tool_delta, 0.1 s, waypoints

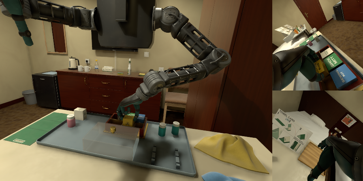R -278 -9 294, 0 100 0, -20 0 -98, 96, tips 15 -12 123, 21 106 124, 4 106 125, -13 107 122. L -23 319 582, -2 100 3, 97 3 -22, 43, tips 15 -17 124, 24 -75 126, 6 -75 125, -10 -43 55. Camera 1204, 1 30 96, 100 -4 0

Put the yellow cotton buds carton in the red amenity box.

L500500503500499500486t501482497i499508499m500508498r500500500
